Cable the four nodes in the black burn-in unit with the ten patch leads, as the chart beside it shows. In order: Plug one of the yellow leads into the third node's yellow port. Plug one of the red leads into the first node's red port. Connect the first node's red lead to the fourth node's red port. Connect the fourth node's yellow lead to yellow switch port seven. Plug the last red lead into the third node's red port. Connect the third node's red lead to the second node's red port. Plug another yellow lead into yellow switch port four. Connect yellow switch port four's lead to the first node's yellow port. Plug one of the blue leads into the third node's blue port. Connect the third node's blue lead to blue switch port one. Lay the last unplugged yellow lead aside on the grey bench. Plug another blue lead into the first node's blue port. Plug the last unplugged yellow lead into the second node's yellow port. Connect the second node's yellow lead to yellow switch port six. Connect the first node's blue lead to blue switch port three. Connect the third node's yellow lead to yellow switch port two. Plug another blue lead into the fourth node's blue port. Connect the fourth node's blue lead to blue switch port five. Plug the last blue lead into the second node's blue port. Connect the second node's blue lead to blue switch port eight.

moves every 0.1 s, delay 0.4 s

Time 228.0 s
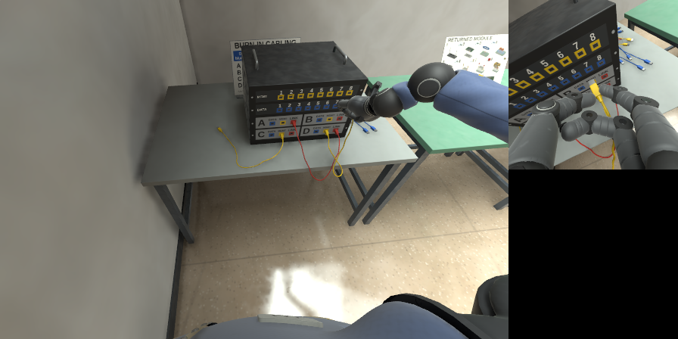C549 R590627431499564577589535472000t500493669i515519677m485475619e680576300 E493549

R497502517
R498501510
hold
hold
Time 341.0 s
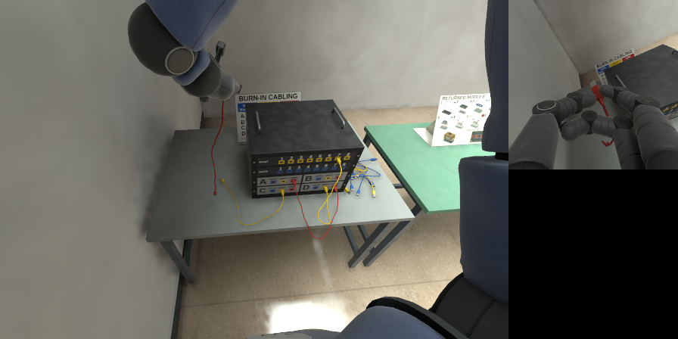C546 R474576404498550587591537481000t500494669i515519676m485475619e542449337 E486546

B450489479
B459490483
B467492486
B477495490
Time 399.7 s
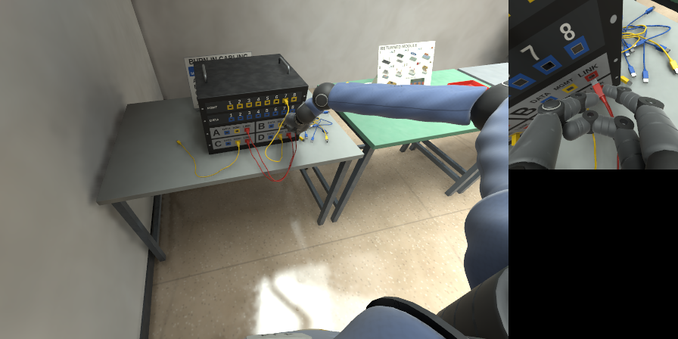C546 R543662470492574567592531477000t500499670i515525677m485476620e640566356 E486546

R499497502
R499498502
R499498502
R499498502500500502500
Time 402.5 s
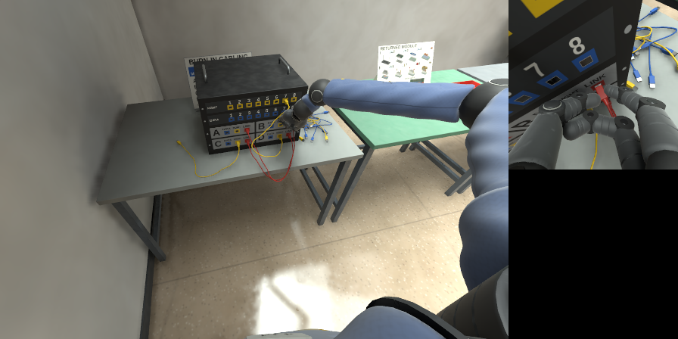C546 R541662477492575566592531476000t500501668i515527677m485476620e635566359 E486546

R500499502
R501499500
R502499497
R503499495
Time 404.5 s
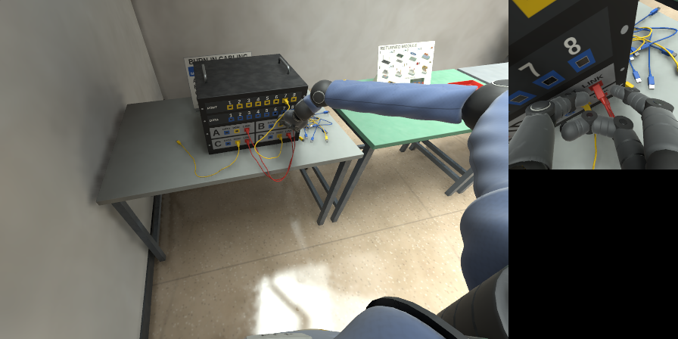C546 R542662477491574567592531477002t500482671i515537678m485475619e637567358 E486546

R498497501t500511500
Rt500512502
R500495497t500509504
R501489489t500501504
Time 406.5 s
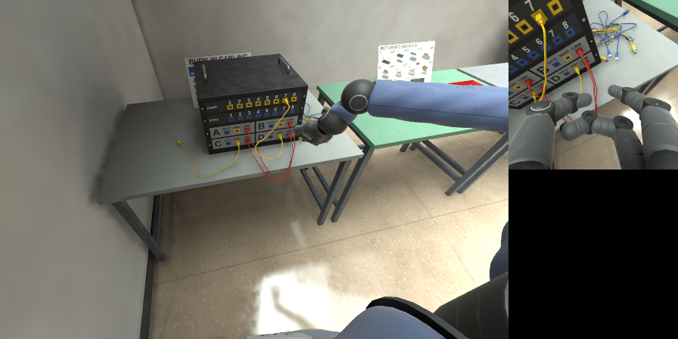C546 R553644429491574567592532477000t500487669i515534678m485475619e662559335 E486546

hold
R498497498
hold
R499498498
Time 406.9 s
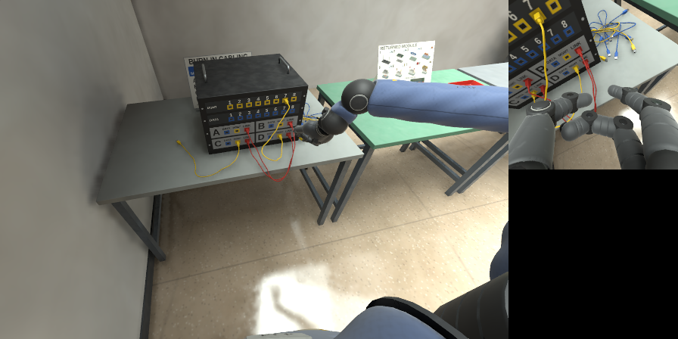C546 R553644429492574566592532476000t500487669i515534678m485475619e662558335 E486546

hold
hold
hold
hold
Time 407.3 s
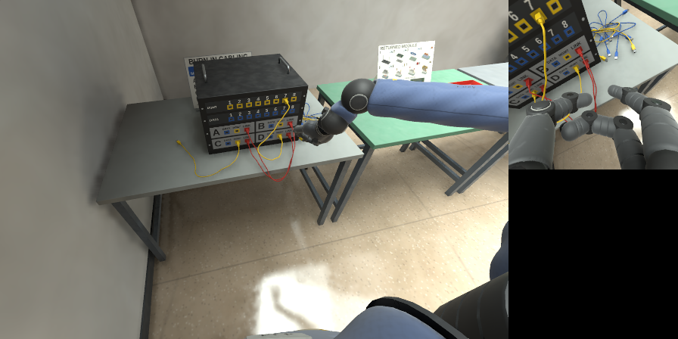C546 R553644429492574566592531476000t500487669i515534678m485475619e662558335 E486546

hold
hold
hold
R499491499500501502500
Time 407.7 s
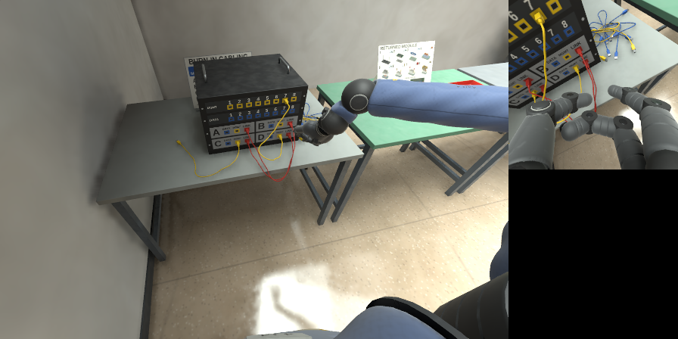C546 R553644428492574566592531476000t500487669i515534678m485475619e662558335 E486546

R499482499500503504500
R499471498500505507500e507489493
R499462498499507509500
R500453499496510514500
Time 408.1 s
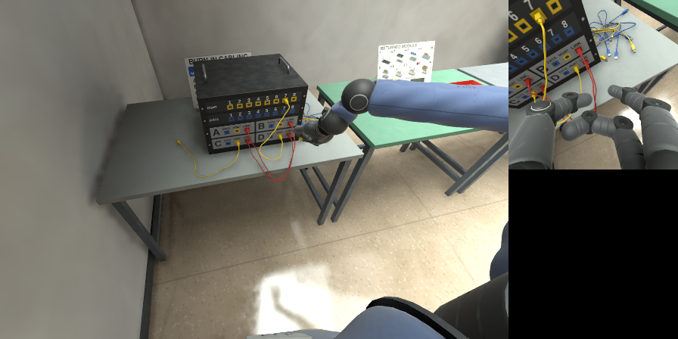C546 R553644428491575566592532476000t500487669i515534678m485475619e662558335 E486546

R500451499494511517500
R501453499494511517500
R500459499494510515500
R500470500495508512500
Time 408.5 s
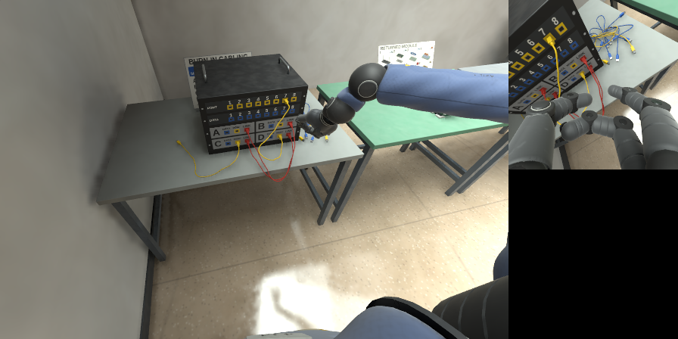C546 R553631428488574566585542468000t500487669i515534678m485475619e664554333 E486546

R499479500497506508500
R499488499499503504500
hold
R499498498500500500500
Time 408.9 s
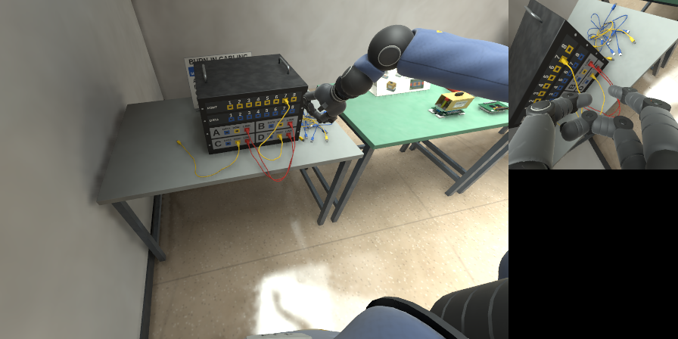C546 R553615428481576563569556453000t500487669i515534678m485475619e666550329 E486546

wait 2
B501498501
B503495501
B505491502
B506487503
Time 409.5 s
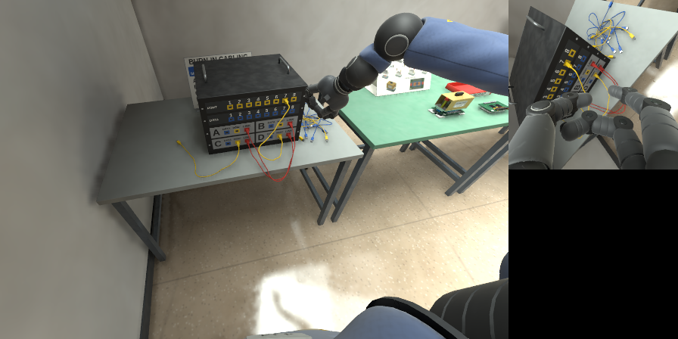C546 R553609429479576561562559448000t500487669i515534678m485475619e667549328 E486546

B508483504
B511479505
B513475505
B514472506
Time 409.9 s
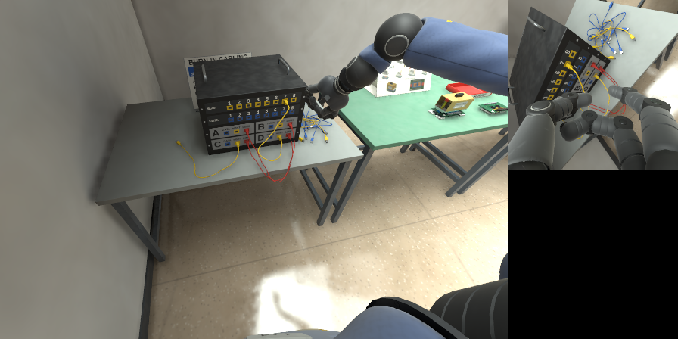C546 R553609429479576562562559448000t500487669i515534678m485475619e668549328 E486546

B515469507
B517465507
B518463508
B520461509
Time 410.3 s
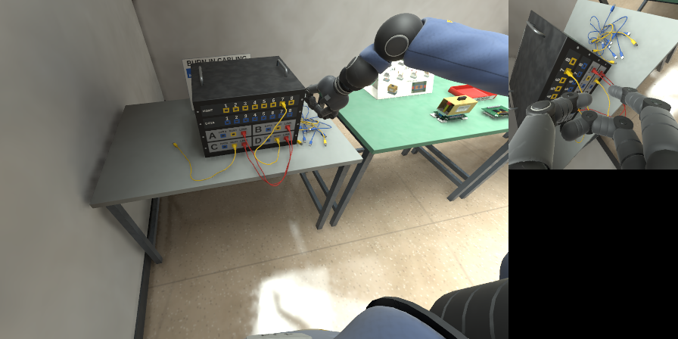C546 R553609429479576562562559448000t500487669i515534678m485475619e668549328 E486546

B521458509
B523456509
B523455510
B523454510
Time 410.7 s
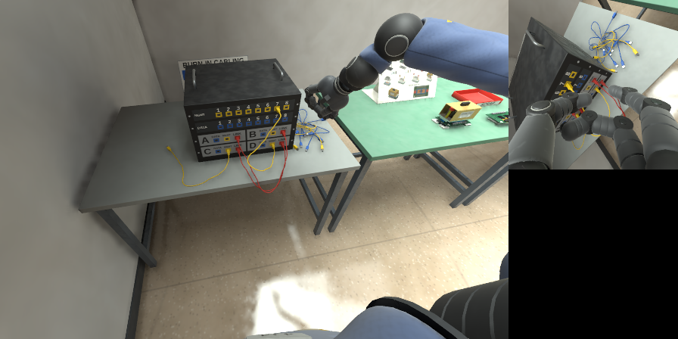C546 R553609429479576562562559448000t500487669i515534678m485475619e667549328 E486546

B524452510
B525452510
B525451511
B524452511
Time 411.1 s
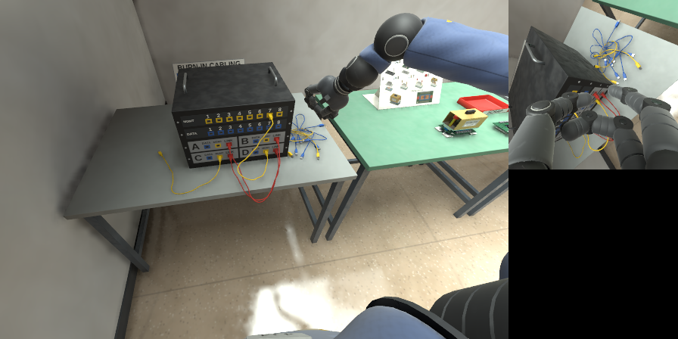C546 R553609429479576561562559448000t500487669i515534678m485475619e667549328 E486546

B524452510
B525452510
B524453510
B523455510
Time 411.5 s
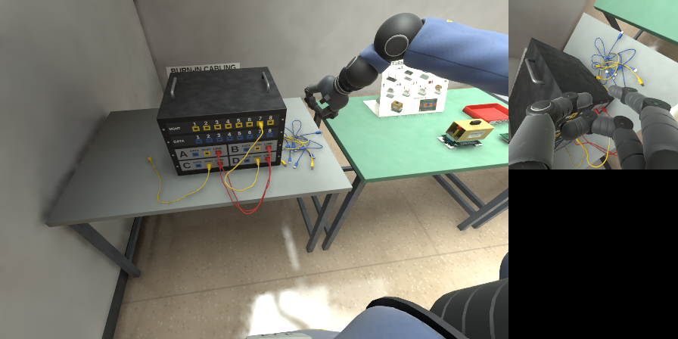C546 R553609429479576561562559448000t500487669i515534678m485475619e667549328 E486546

B522456510
B522457509
B520460509
B519463508
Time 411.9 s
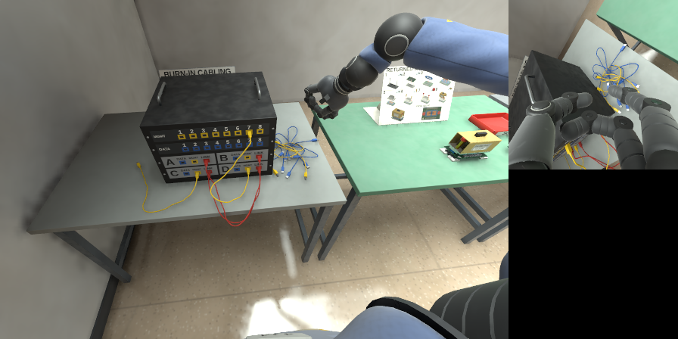C546 R553609429479576561562559448000t500487669i515534678m485475619e667549328 E486546

B517466507
B516467507
B515471507
B513476505
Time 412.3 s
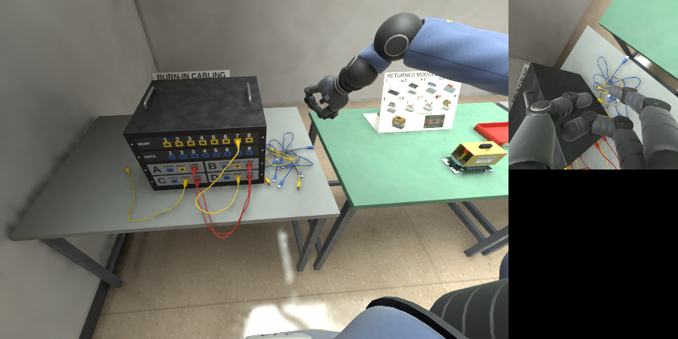C546 R553609428479576561562559448000t500487669i515534678m485475619e667549328 E486546

B511478504
B508482504
B507486503
B505490502
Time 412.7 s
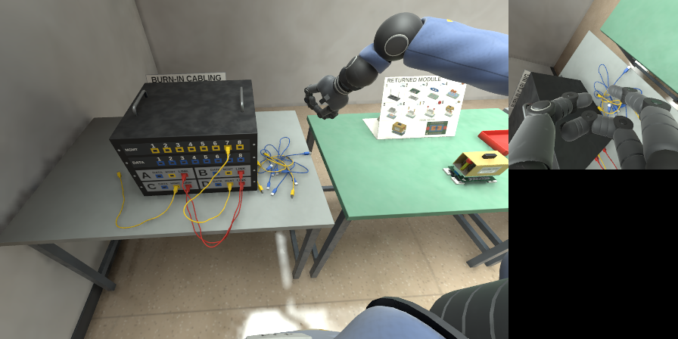C546 R553609428479576561562559448000t500487669i515535678m485475619e667549328 E486546

B503494502
hold
hold
R498498498
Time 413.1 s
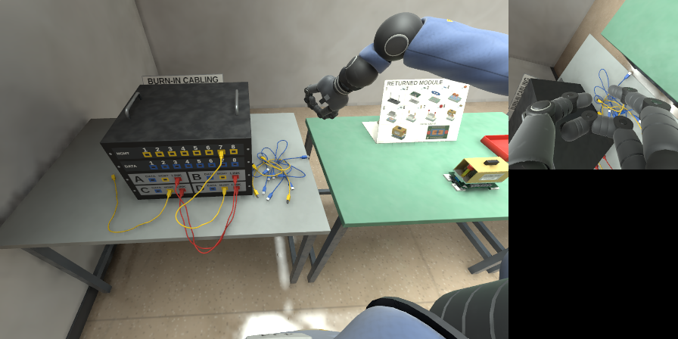C546 R553609428479576561562559448000t500487669i515534678m485475619e667548328 E486546

R495499497497502502500
R490500496493504505500
R483500494489506508500
R478501491486508510500
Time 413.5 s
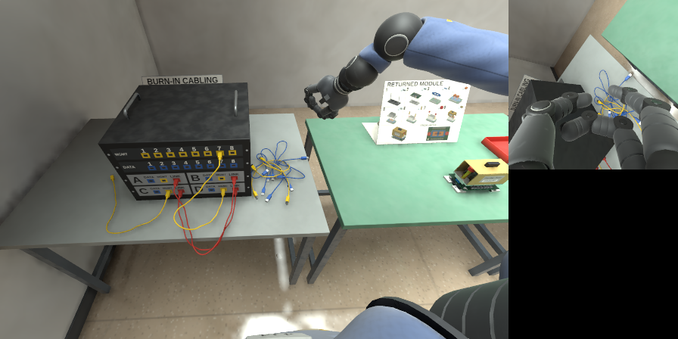C546 R553609428479576561562559448000t500487669i515534678m485475619e667549328 E486546

R475500490483511510500
R474498489480513510500
R473497488479515510500
R474498488479516508500e477486523
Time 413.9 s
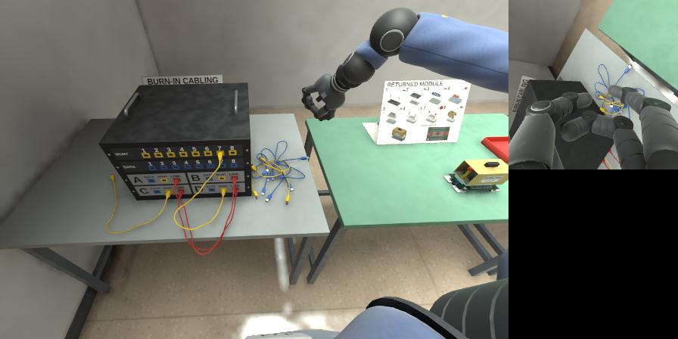C546 R549610427477580555555558440000t500487669i515535678m485475619e664548331 E486546

R475498489479517506500e475474522
R476497489479517505500e474469520
R481500491481516503500e477471516
R487502494484514502500e482475511
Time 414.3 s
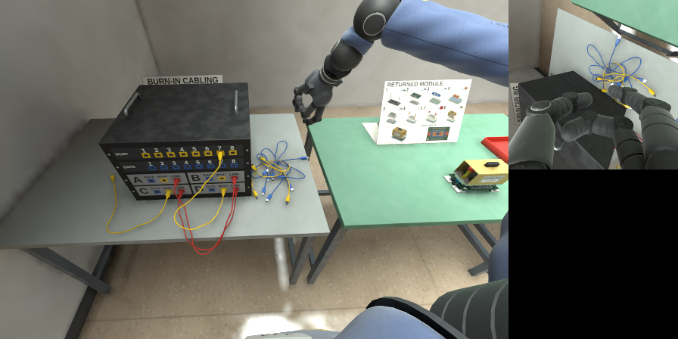C546 R538610422472589537533545417000t500487669i515534678m485475619e656546341 E486546

R494504497488511501500e486479507
R498504498492507500500e491485504
R500502499496504500500e497493501
hold
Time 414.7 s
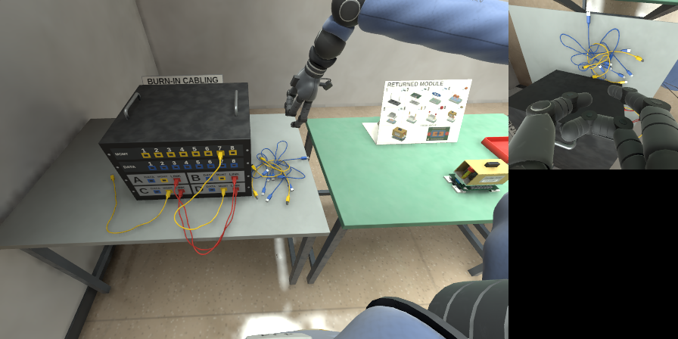C546 R529611418473595516507519402000t500487669i515534678m485475619e646533350 E486546

hold
hold
hold
hold
